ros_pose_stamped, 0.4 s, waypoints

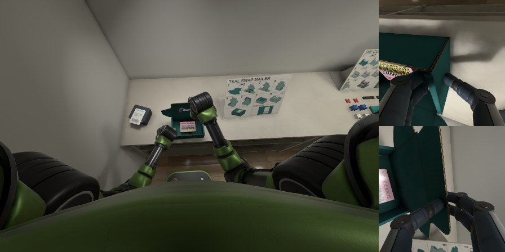R 524 -41 266, 74 12 -66, 66 -1 75, 0, tips 0 -6 142, 12 11 146, -12 9 146. L 448 95 50, 39 -30 -87, 14 96 -26, 4, tips 0 10 144, 12 -11 146, -12 -10 146. Base. Camera 91 -2 978, 39 -2 -92, -6 -100 0
right_pose: {position: {x: 0.5244, y: -0.0414, z: 0.2657}, orientation: {x: 0.630, y: 0.657, z: 0.332, w: 0.248}}
right_gripper: {position: 0.0000}
right_thumb: {thumb_x: 0.0000, thumb_y: -0.0057, thumb_z: 0.1421}
right_index: {index_x: 0.0115, index_y: 0.0113, index_z: 0.1456}
right_middle: {middle_x: -0.0115, middle_y: 0.0094, middle_z: 0.1460}
left_pose: {position: {x: 0.4477, y: 0.0946, z: 0.0495}, orientation: {x: 0.040, y: 0.967, z: -0.145, w: 0.207}}
left_gripper: {position: 0.0037}
left_thumb: {thumb_x: 0.0000, thumb_y: 0.0102, thumb_z: 0.1440}
left_index: {index_x: 0.0115, index_y: -0.0109, index_z: 0.1461}
left_middle: {middle_x: -0.0115, middle_y: -0.0101, middle_z: 0.1465}
base: {forward: 0.0000, left: 0.0000, turn_left: 0.000}

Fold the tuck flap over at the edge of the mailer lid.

right_pose: {position: {x: 0.4994, y: -0.0400, z: 0.2507}, orientation: {x: 0.604, y: 0.638, z: 0.376, w: 0.296}}
right_thumb: {thumb_x: 0.0000, thumb_y: 0.0120, thumb_z: 0.1326}
right_index: {index_x: 0.0115, index_y: -0.0064, index_z: 0.1375}
right_middle: {middle_x: -0.0115, middle_y: -0.0102, middle_z: 0.1360}
left_pose: {position: {x: 0.4471, y: 0.0947, z: 0.0488}, orientation: {x: 0.040, y: 0.967, z: -0.144, w: 0.206}}
left_gripper: {position: 0.0000}
left_thumb: {thumb_x: 0.0000, thumb_y: -0.0130, thumb_z: 0.1313}
left_index: {index_x: 0.0115, index_y: 0.0079, index_z: 0.1375}
left_middle: {middle_x: -0.0115, middle_y: 0.0106, middle_z: 0.1366}
base: {forward: -0.0002, left: -0.0001, turn_left: 0.000}
